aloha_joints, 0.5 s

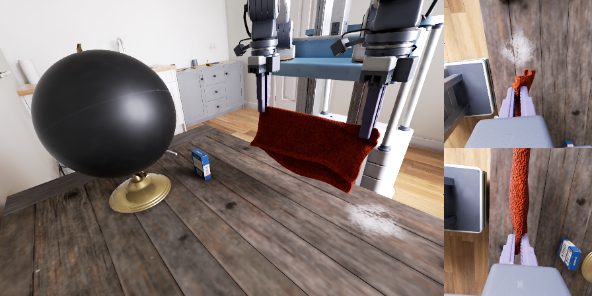R joints -32 33 105 0 42 -58, 645 44 198, 0 1 -100, 100 0 0, 8. L joints 18 27 117 0 36 72, 643 306 195, 0 0 -100, 100 0 0, 7. Torso joints 736. Camera 1092 426 381, -53 -71 -46, -77 63 -9
[0.322, 0.474, 2.035, -0.001, 0.634, 1.249, 0.09, -0.558, 0.571, 1.836, 0.004, 0.727, -1.017, 0.10, 0.736]

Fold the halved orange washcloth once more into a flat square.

[0.321, 0.476, 2.030, -0.006, 0.636, 1.255, 0.09, -0.556, 0.574, 1.832, 0.002, 0.731, -1.016, 0.08, 0.736]
